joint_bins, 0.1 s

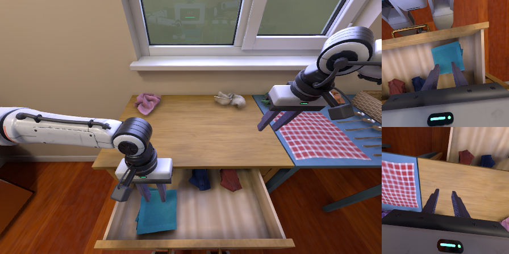R joints 119 58 -110 114 -87 79 -126, 473 -267 968, 26 0 -97, 0 100 0, 41. L joints 88 37 -100 127 90 -82 90, 292 112 832, -13 0 -99, 0 100 0, 38. Torso joints 318. Base. Head 0 45. Camera 151 0 1289, 71 0 -71, 0 -100 0

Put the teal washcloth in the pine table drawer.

128 128 128 128 128 128 128 81 126 133 128 130 129 129 126 76 128 128 128 128 128 128
